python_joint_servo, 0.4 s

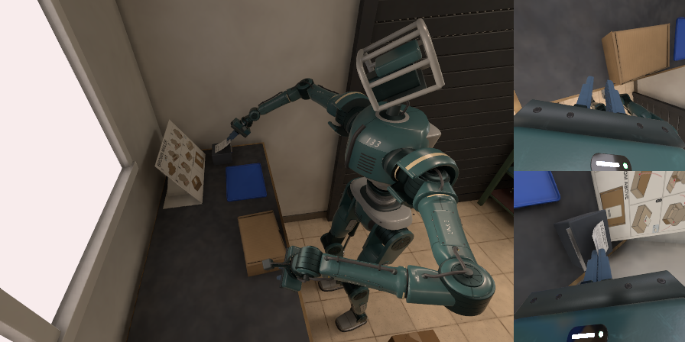R joints 93 82 -120 74 108 -17 -101, 531 -619 140, 74 -9 -67, 66 -8 75, 0. L joints 93 66 -103 102 105 -55 4, 488 261 178, 21 -43 -88, -46 -84 29, 22. Torso joints 495. Base. Camera 610 671 944, -13 -76 -64, -97 22 -6
right.servo_j([1.627, 1.426, -2.091, 1.285, 1.883, -0.291, -1.770])
right.gripper.move(0.000)
left.servo_j([1.621, 1.161, -1.792, 1.783, 1.828, -0.966, 0.071])
left.gripper.move(0.022)
torso.move(0.495)
base.move(0.000, 0.000, 0.000)

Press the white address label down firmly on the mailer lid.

right.servo_j([1.728, 1.413, -2.065, 1.259, 1.823, -0.417, -1.725])
left.servo_j([1.622, 1.161, -1.791, 1.784, 1.828, -0.966, 0.072])
